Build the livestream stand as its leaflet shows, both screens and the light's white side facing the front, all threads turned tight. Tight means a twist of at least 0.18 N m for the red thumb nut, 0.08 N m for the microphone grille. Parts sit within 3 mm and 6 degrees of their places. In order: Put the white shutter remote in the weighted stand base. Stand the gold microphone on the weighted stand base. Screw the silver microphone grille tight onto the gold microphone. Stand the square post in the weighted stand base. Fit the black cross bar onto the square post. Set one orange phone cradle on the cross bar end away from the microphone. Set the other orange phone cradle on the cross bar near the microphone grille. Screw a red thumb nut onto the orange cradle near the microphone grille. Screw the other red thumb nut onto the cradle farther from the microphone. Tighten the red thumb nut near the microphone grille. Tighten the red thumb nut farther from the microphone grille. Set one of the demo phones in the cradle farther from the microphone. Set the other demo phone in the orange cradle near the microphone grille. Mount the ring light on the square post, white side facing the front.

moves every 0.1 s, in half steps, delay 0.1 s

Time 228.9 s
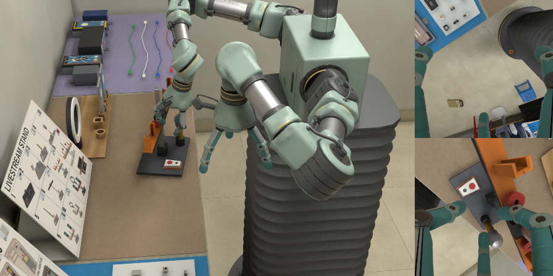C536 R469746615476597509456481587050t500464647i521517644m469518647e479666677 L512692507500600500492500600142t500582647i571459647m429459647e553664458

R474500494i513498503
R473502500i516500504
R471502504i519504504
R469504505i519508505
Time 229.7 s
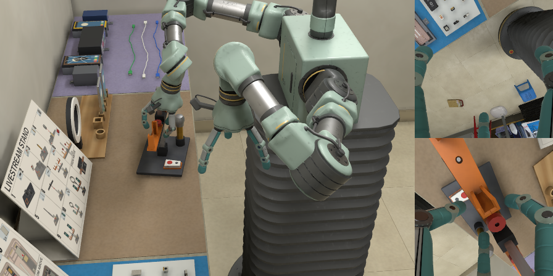C536 R461746614476597509455481587060t500464647i538518648m469518647e479666676 L512692507500600500492500600142t500582647i571459647m429459647e553663458

hold
hold
hold
hold
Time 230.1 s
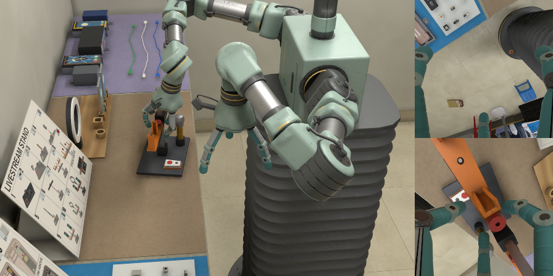C536 R461746614476597509455481587057t500464647i532518647m469518647e479666676 L512692506500600500492500600142t500582647i571459647m429459647e553663458

hold
R502498503
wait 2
R511498509
R522498517
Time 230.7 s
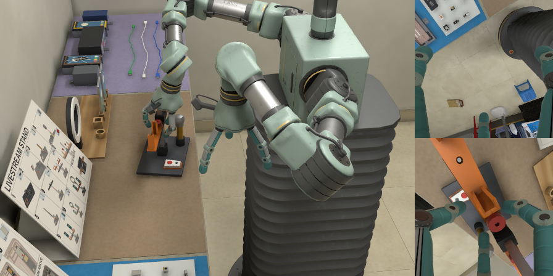C536 R461746614476597509455481587057t500464647i532518647m469518647e479667676 L512692506500600500492500600142t500582647i571459647m429459647e553663458

R523498523
R519498526
R514498527i498500500
R513498525i496501499
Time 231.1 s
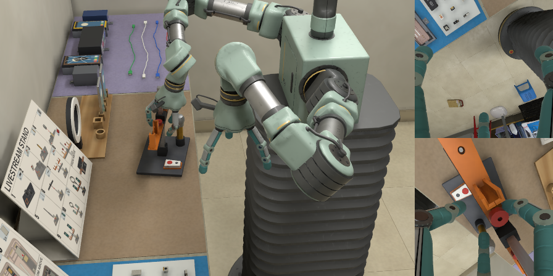C536 R464746617476597509455481587058t500464647i535517647m469518647e480666679 L512692506500600500492500600142t500582647i571459647m429459647e553663458

R518498522
R522498517i493500499
R527498510i492499498
R528498502i492498498
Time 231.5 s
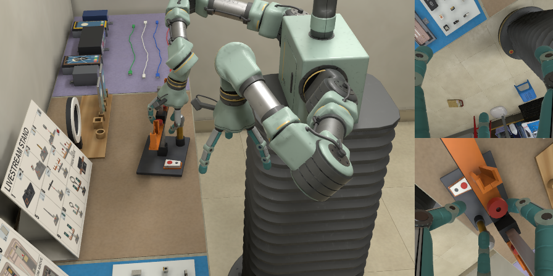C536 R466746620476597509455481587059t500464647i535521647m469518647e481666682 L512692507500600500492500600142t500582647i571459647m429459647e553663458

R528498495i492496498
R524498488i493494498
R516498484i498496500
R504498482
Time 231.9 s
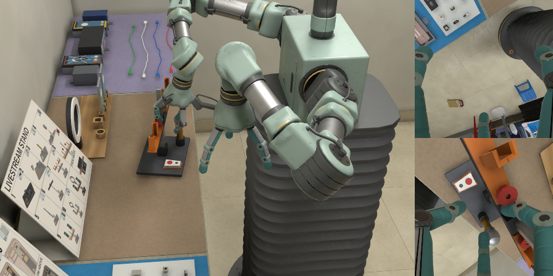C536 R470746619476597509455481587054t500464647i527519645m469518647e480666680 L512692507500600500492500600142t500582647i571459647m429459647e553664458

R496498481i502497501
R489498481i503497501
R484498482i505497501
R480498482i508498501
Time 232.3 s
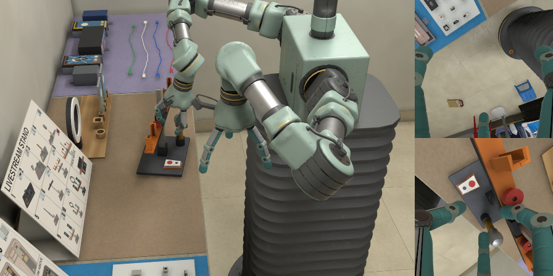C536 R469746617476597509456481588053t500464647i523520645m469518647e479666677 L512692507500600500492500600142t500582647i571459647m429459647e553664458

R476500487i511496501
R473500492i514496502
R470500496i518497503
R471502501i521502505
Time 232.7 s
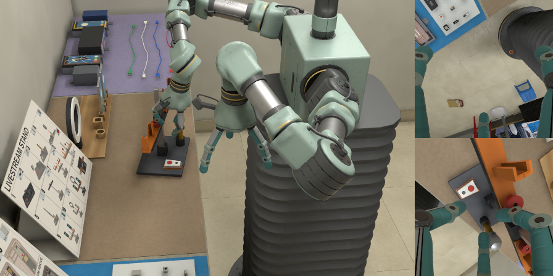C536 R467746615476597510456480588048t500464647i518515643m469518647e479666676 L513692507500600500492500600142t500582647i571459647m429459647e553664458

R477502506i525504505
R485504513i526508506
R495504523i527511505
R505502528i514512502
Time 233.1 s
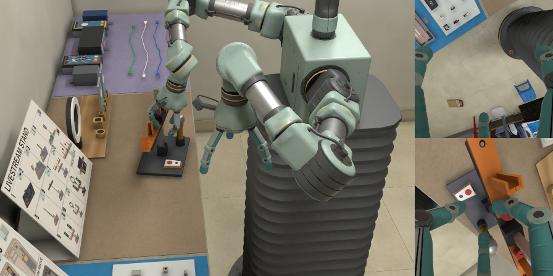C536 R464746615476597509455480587059t500464647i538513647m469518647e479666677 L512692506500600500492500600142t500582647i571459647m429459647e552663458

R514496527i493504500
R516496523i486501499
R517496517i487498499
R519498513i493498499
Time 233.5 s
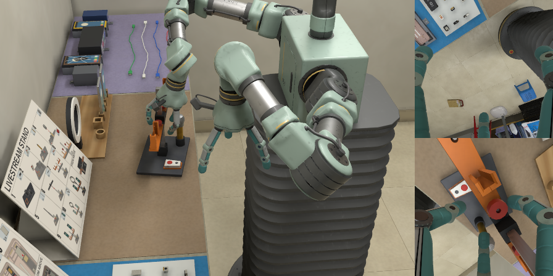C536 R465746619476597509455481587060t500464647i537520648m469518647e480666681 L512692507500600500492500600142t500582647i571459647m429459647e553664458

R523498508i494498499
R527500503i493497499
R528498498i492496498
R526498491i492494498
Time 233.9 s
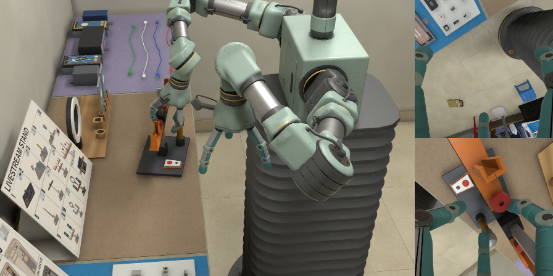C536 R468746620476597509455481587060t500464647i535522648m469518647e481666681 L512692507500600500492500600142t500582647i571459647m429459647e553664458

R516498484i493493498
R505498479
R495498479
R488498479i502495500
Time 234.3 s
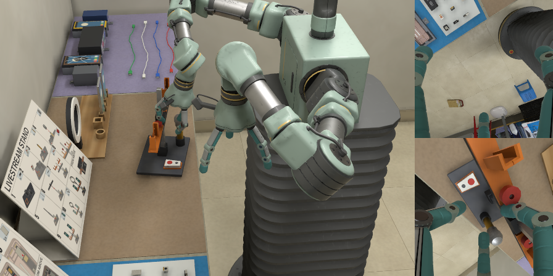C536 R470746618476597509455481587054t500464647i525519645m469518647e480666679 L512692507500600500492500600142t500582647i571459647m429459647e553664458

R484498482
R481498484i507497502
R477500489i510498502
R474500494i513499503
